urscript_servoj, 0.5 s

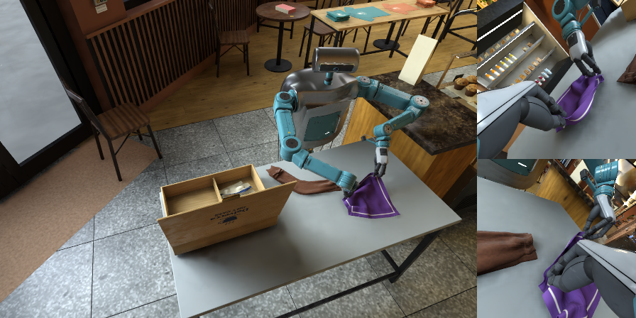R joints 93 23 -86 61 118 -75 -78, 569 -84 38, 0 0 -100, -35 94 1, 0, tips 13 41 124, 22 48 125, 4 50 125. L joints 94 47 -94 126 31 -59 70, 536 96 86, 24 -11 -97, -87 41 -26, 0, tips 13 -40 125, 23 -48 125, 3 -50 125. Torso joints 197. Base. Camera 1232 -857 1162, -68 22 -70, 32 95 -2
servoj([1.6147, 0.3929, -1.5042, 1.0722, 2.0589, -1.3069, -1.3639]) # right
rq_move(255) # right
set_thumb([0.013, 0.041, 0.124]) # right
set_index([0.022, 0.048, 0.125]) # right
set_middle([0.004, 0.050, 0.125]) # right
servoj([1.6437, 0.8196, -1.6347, 2.1905, 0.5384, -1.0315, 1.2176]) # left
rq_move(255) # left
set_thumb([0.013, -0.040, 0.125]) # left
set_index([0.023, -0.048, 0.125]) # left
set_middle([0.003, -0.050, 0.125]) # left
set_torso([0.197])
set_base([0.000, 0.000, 0.0000])

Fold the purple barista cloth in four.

servoj([1.6272, 0.5867, -1.5187, 1.3346, 2.0619, -1.0713, -1.0786]) # right
rq_move(141) # right
set_thumb([0.013, 0.018, 0.124]) # right
set_index([0.022, 0.076, 0.126]) # right
set_middle([0.004, 0.074, 0.126]) # right
servoj([1.7315, 0.8119, -1.5980, 2.1447, 0.6839, -1.0263, 1.1434]) # left
set_thumb([0.017, -0.064, 0.116]) # left
set_index([0.019, -0.034, 0.118]) # left
set_middle([0.004, -0.044, 0.122]) # left
